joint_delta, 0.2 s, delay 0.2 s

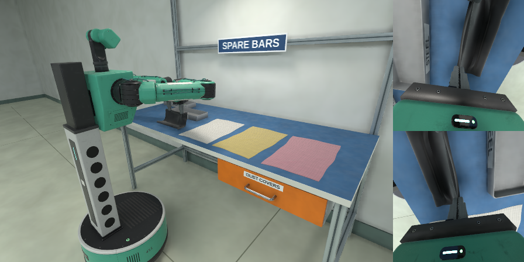R joints 86 29 -90 105 83 -88 -12, 552 -74 898, 4 1 -100, 100 -3 4, 2. L joints 86 28 -90 104 84 -89 -16, 556 68 901, 4 0 -100, -100 2 -4, 2. Torso joints 580. Base. Camera -477 -1220 1332, 67 65 -36, 68 -73 -5

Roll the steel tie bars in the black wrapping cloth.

R511515504584482486568498 L511517505592478488574498 B500500500
